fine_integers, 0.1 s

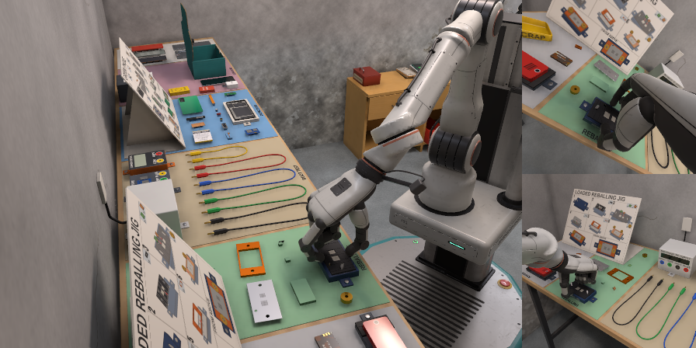R 607 1 18, 5 4 -100, 87 -49 2, 30, tips 23 32 158, 23 103 158, 9 64 89, -14 61 80, -32 59 73. Base. Camera 1254 452 721, -59 -61 -53, -70 71 -4
60734,59,1833,-26986,-15878,-943,3009,2269,3202,15821,2276,10258,15841,893,6425,8931,-1437,6052,7959,-3164,5891,7257,0,0,0

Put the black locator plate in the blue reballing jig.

60663,31,1689,-27003,-15886,-947,3235,2065,2901,16030,2309,10226,15795,895,6431,8927,-1452,6080,7905,-3112,5889,7269,-6,-10,-1
